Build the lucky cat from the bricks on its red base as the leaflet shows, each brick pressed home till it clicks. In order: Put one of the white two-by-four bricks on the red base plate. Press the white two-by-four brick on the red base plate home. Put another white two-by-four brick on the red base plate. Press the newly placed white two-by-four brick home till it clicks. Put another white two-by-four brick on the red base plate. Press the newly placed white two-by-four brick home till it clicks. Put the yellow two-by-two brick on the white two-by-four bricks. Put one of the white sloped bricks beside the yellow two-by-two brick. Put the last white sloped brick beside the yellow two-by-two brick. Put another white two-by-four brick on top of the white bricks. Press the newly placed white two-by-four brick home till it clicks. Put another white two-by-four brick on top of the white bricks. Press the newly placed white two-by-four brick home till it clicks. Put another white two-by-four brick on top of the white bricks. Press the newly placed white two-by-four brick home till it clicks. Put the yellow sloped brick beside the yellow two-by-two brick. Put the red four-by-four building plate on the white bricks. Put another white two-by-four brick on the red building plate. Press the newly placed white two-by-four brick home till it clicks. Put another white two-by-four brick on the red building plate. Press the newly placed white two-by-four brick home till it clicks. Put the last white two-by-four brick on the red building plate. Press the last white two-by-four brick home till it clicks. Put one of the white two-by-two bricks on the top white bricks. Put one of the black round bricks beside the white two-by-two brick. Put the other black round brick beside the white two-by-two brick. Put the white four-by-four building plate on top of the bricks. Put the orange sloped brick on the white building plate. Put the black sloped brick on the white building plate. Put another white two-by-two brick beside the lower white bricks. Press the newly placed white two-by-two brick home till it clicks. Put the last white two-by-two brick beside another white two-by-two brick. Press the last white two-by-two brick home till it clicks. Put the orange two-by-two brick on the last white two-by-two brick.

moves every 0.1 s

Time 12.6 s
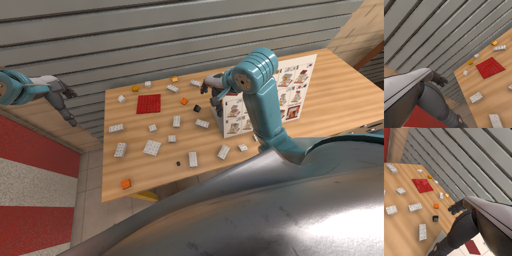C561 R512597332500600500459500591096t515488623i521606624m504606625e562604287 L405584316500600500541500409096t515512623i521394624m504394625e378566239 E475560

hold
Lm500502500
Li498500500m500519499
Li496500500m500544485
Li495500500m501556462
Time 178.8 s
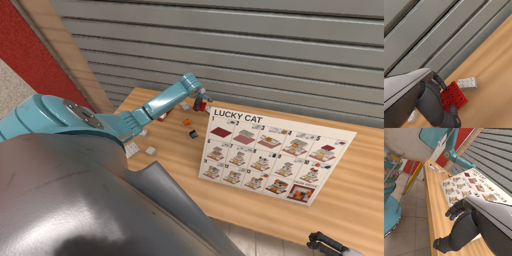C553 R583627237490598514444483581060t515510625i521584626m504585625e582581145 L503628387501600500476500403030t516484609i516423609m506455563e438594322 E545552

L452495510499462501500
L452496510499462501500
L452496510500462501500
L452496510500461501500
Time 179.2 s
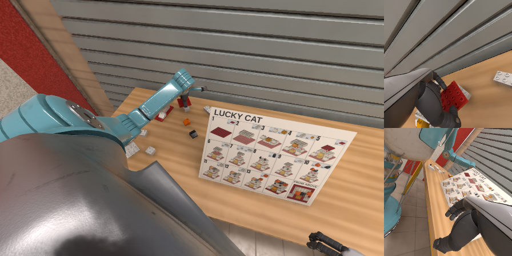C553 R583627237490598514444483581060t515510625i521584626m504585625e582581145 L482626392501600500532500405030t516484609i516423609m506455563e437595320 E545552

L451497510499461501500
L450497511499462501500
L450499511499464501500
L451501510500468501500e500492509
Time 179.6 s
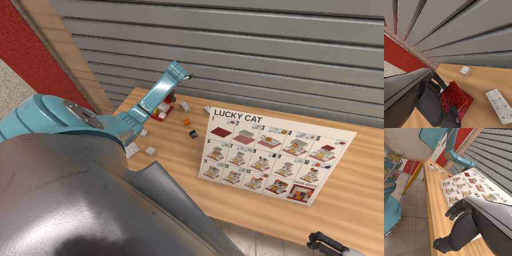C553 R583627237490598514444483581060t515510625i521584626m504585625e582581145 L461624397501600500577500436030t516484609i516423609m506455563e439594322 E545552

L460505508500476501500e497493507
L474509505499488500500
L488509502499496500500
hold
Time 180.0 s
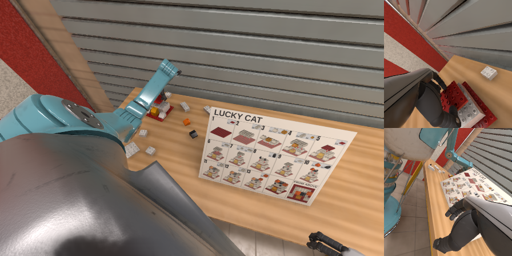C553 R583627237490598514444483581060t515510625i521584626m504585625e582581145 L449627399501600500589499455030t516484609i516423609m506455563e438592324 E545552

hold
L500501500
hold
hold
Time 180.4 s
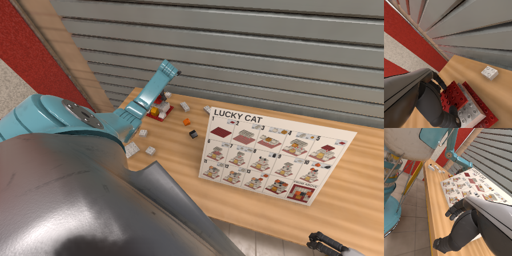C553 R583627237490598514444483581060t515510625i521584626m504585625e582581145 L448627399500600500589500455030t516484609i516423609m506455563e438592324 E545552

hold
L501506500
L501512500
L501514500
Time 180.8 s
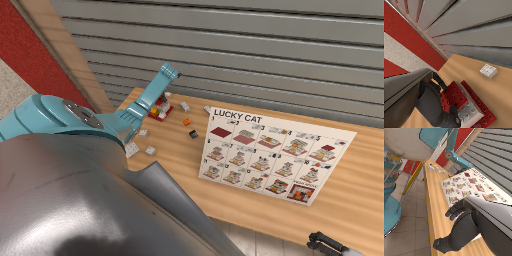C553 R583627237490598514444483581060t515510625i521584626m504585625e582581145 L449630399500600500589500455030t516484609i516423609m506455563e438593323 E545552

L501512501501501500500
L500509501
L500506500
L500503499
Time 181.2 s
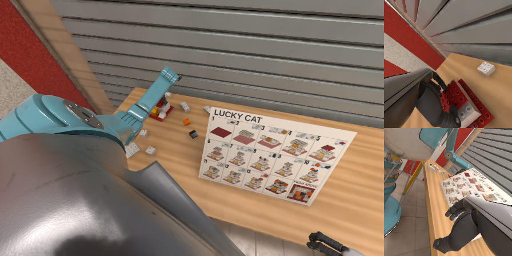C553 R583627237490598514444483581060t515510625i521584626m504585625e582581145 L449634399500600500589500454030t516484609i516423609m506455563e439594322 E545552

L501502499
L501501500
L501500502
L499500502
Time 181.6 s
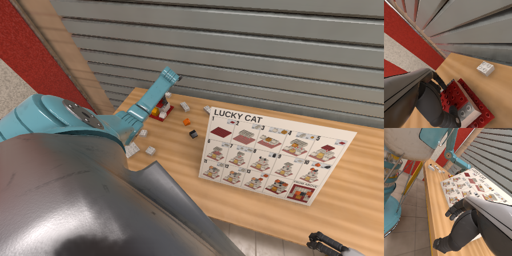C553 R583627237490598514444483581060t515510625i521584626m504585625e582581145 L449634400500600500589500454030t516484609i516423609m506455563e439594322 E545552

L498501501
L497501499
L498501498
L500501498
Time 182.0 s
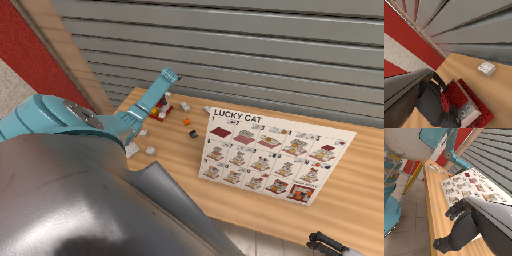C553 R583627237490598514444483581060t515510625i521584626m504585625e582581145 L448634399500600501589500454030t516484609i516423609m506455563e438594322 E545552

L502501499
hold
L502501500
hold
